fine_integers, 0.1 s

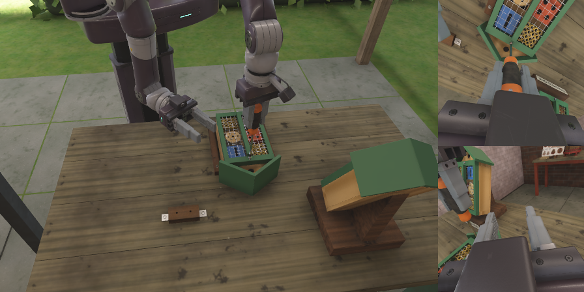R 506 -70 219, 96 26 -5, 26 -97 0, 46. L 549 54 232, 0 0 -100, 8 100 0, 27. Base. Camera 1026 -342 763, -60 36 -71, 52 86 0
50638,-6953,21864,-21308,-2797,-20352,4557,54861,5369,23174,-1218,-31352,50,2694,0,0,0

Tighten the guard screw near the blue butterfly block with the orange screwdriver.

50611,-6954,21878,-21306,-2801,-20359,4556,54821,5393,23674,3798,-31087,63,1740,-1,3,0
